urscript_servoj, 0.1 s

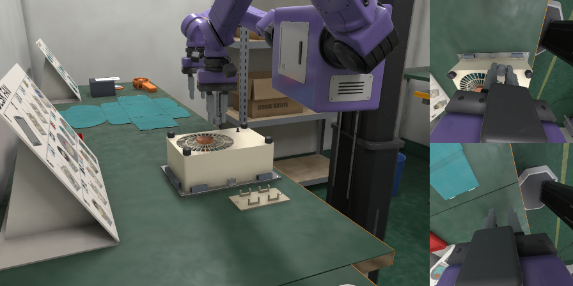R joints 137 70 45 137 71 95 -60, 356 -240 918, 0 0 -100, -100 -2 0, 26. L joints 137 23 53 127 -42 -66 8, 345 55 917, 1 0 -100, -100 2 -1, 21. Torso joints 693. Base. Camera 508 963 1163, -16 -93 -32, -98 17 -1
servoj([2.3951, 1.2227, 0.7833, 2.3927, 1.2470, 1.6655, -1.0501]) # right
rq_move(183) # right
servoj([2.3832, 0.3944, 0.9337, 2.2190, -0.7354, -1.1525, 0.1472]) # left
rq_move(198) # left
set_torso([0.693])
set_base([0.000, 0.000, 0.0000])

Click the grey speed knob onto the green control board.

servoj([2.3957, 1.2215, 0.7842, 2.3942, 1.2467, 1.6661, -1.0480]) # right
servoj([2.4256, 0.5061, 0.9465, 2.3495, -0.7469, -1.1960, 0.0283]) # left
rq_move(254) # left
set_base([0.000, 0.000, 0.0003])
